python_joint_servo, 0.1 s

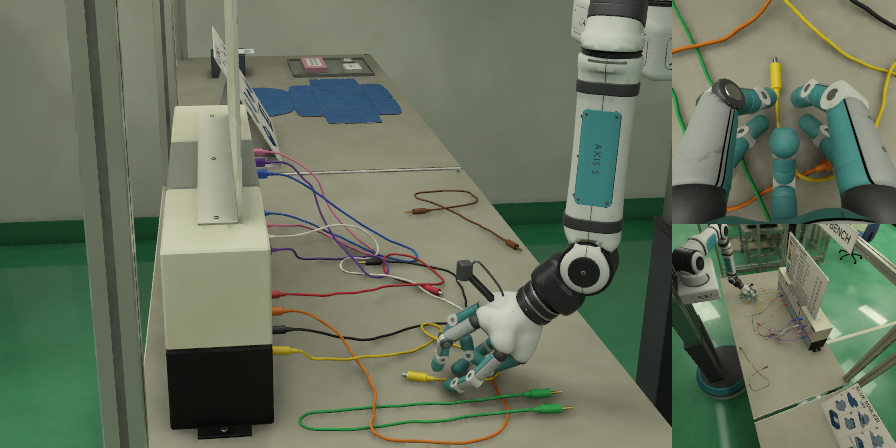R joints -58 82 95 -93 43 -41, 439 280 23, 61 -30 -73, -79 -27 -55, 31, tips 0 -25 147, 23 -8 147, 13 21 148, 13 -17 93, -25 -5 149. Torso joints 970. Base. Camera 771 1524 716, -12 -93 -35, -99 13 0
arm.servo_j([-1.005, 1.425, 1.655, -1.616, 0.743, -0.718])
arm.gripper.move(0.031)
arm.move_thumb(0.000, -0.025, 0.147)
arm.move_index(0.023, -0.008, 0.147)
arm.move_middle(0.013, 0.021, 0.148)
arm.move_ring(0.013, -0.017, 0.093)
arm.move_little(-0.025, -0.005, 0.149)
torso.move(0.970)
base.move(0.000, 0.000, 0.000)

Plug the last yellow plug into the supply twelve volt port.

arm.servo_j([-1.025, 1.436, 1.655, -1.664, 0.826, -0.701])
arm.gripper.move(0.028)
arm.move_thumb(0.000, -0.024, 0.147)
arm.move_index(0.024, -0.007, 0.146)
arm.move_middle(0.011, 0.016, 0.147)
arm.move_ring(0.013, -0.017, 0.094)
arm.move_little(-0.018, -0.007, 0.147)
